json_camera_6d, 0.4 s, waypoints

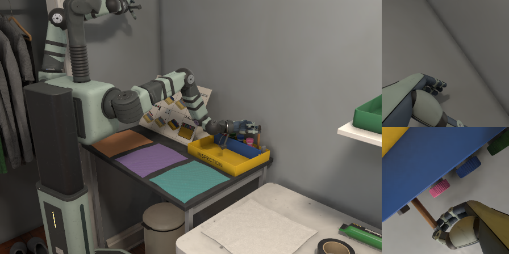R 300 18 1599, 87 17 -46, 50 -28 82, 7, tips 13 29 105, 20 49 105, 6 48 106, -9 36 47. L -283 -579 1756, 26 25 93, 19 94 -30, 80, tips 12 7 104, 18 -85 106, 3 -86 105, -11 -86 102. Base. Camera 757, 0 -93 -38
{"right": {"position": [0.300, 0.018, 1.599], "rotation": [-0.012, 0.944, 0.330, 0.495, -0.281, 0.822], "gripper": 0.007, "thumb": [0.013, 0.029, 0.105], "index": [0.020, 0.049, 0.105], "middle": [0.006, 0.048, 0.106], "ring": [-0.009, 0.036, 0.047]}, "left": {"position": [-0.283, -0.579, 1.756], "rotation": [0.947, -0.255, -0.198, 0.189, 0.935, -0.299], "gripper": 0.080, "thumb": [0.012, 0.007, 0.104], "index": [0.018, -0.085, 0.106], "middle": [0.003, -0.086, 0.105], "ring": [-0.011, -0.086, 0.102]}, "base": [0.000, 0.000, 0.000]}

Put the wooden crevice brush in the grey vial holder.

{"right": {"position": [0.300, 0.024, 1.601], "rotation": [-0.013, 0.944, 0.330, 0.495, -0.281, 0.822], "gripper": 0.000, "thumb": [0.014, 0.039, 0.102], "index": [0.019, 0.045, 0.104], "middle": [0.005, 0.041, 0.102], "ring": [-0.009, 0.036, 0.047]}, "left": {"position": [-0.282, -0.579, 1.756], "rotation": [0.946, -0.255, -0.198, 0.189, 0.935, -0.300], "gripper": 0.080, "thumb": [0.012, 0.007, 0.104], "index": [0.018, -0.085, 0.105], "middle": [0.003, -0.086, 0.105], "ring": [-0.011, -0.087, 0.102]}, "base": [0.000, 0.000, 0.000]}
